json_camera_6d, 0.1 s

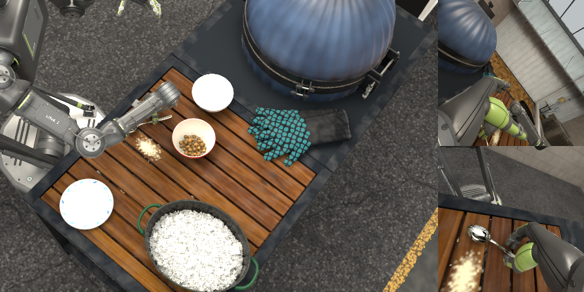R -237 -99 1953, -7 69 73, -46 -67 59, 20, tips 15 30 124, 24 64 125, 6 64 125, -10 40 66, -21 39 59. L -254 -415 1734, 8 92 -37, -99 2 -15, 96, tips 15 12 123, 21 -106 124, 4 -106 125, -13 -107 122, -28 -104 102. Camera 2546, 8 -40 -91
{"right": {"position": [-0.237, -0.099, 1.953], "rotation": [-0.887, 0.293, -0.357, -0.457, -0.667, 0.589], "gripper": 0.020, "thumb": [0.015, 0.030, 0.124], "index": [0.024, 0.064, 0.125], "middle": [0.006, 0.064, 0.125], "ring": [-0.010, 0.040, 0.066], "little": [-0.021, 0.039, 0.059]}, "left": {"position": [-0.254, -0.415, 1.734], "rotation": [0.132, -0.380, -0.915, -0.988, 0.021, -0.151], "gripper": 0.096, "thumb": [0.015, 0.012, 0.123], "index": [0.021, -0.106, 0.124], "middle": [0.004, -0.106, 0.125], "ring": [-0.013, -0.107, 0.122], "little": [-0.028, -0.104, 0.102]}}

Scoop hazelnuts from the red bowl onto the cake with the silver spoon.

{"right": {"position": [-0.238, -0.095, 1.964], "rotation": [-0.891, 0.289, -0.349, -0.448, -0.674, 0.587], "gripper": 0.020, "thumb": [0.015, 0.030, 0.124], "index": [0.024, 0.064, 0.125], "middle": [0.006, 0.064, 0.125], "ring": [-0.010, 0.040, 0.066], "little": [-0.021, 0.039, 0.059]}, "left": {"position": [-0.254, -0.415, 1.734], "rotation": [0.132, -0.380, -0.915, -0.988, 0.021, -0.151], "gripper": 0.096, "thumb": [0.015, 0.012, 0.123], "index": [0.021, -0.106, 0.124], "middle": [0.004, -0.106, 0.125], "ring": [-0.013, -0.107, 0.122], "little": [-0.028, -0.104, 0.102]}}
